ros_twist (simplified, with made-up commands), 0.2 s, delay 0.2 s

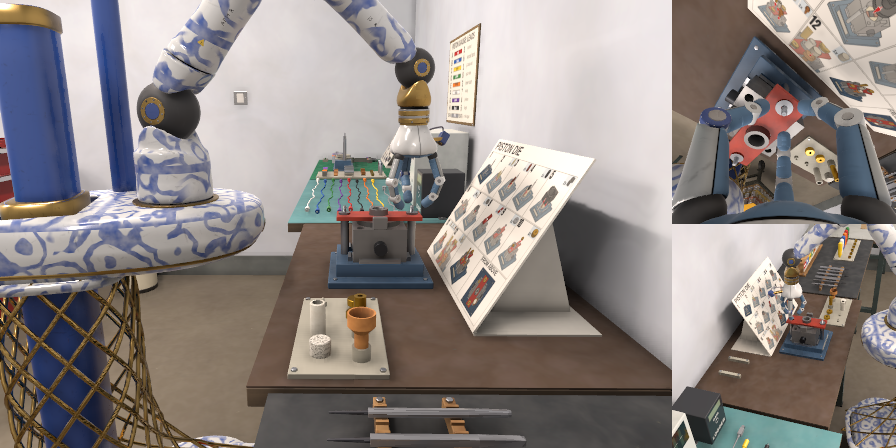R 519 -74 154, 3 3 -100, -8 -100 -3, 42, tips 0 -27 147, 23 13 146, -29 17 147. Base. Camera 156 -967 337, 22 95 -24, 97 -23 -1

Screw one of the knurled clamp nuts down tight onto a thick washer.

twist: {linear: {x: -0.058, y: -0.123, z: -0.020}, angular: {x: -0.03, y: 0.02, z: 0.82}}
gripper: {position: 0.039}
thumb: {thumb_x: 0.000, thumb_y: 0.000, thumb_z: 0.000}
index: {index_x: 0.000, index_y: 0.000, index_z: 0.000}
middle: {middle_x: 0.000, middle_y: 0.000, middle_z: 0.000}
cmd_vel: {linear: {x: 0.000, y: 0.000}, angular: {z: 0.00}}
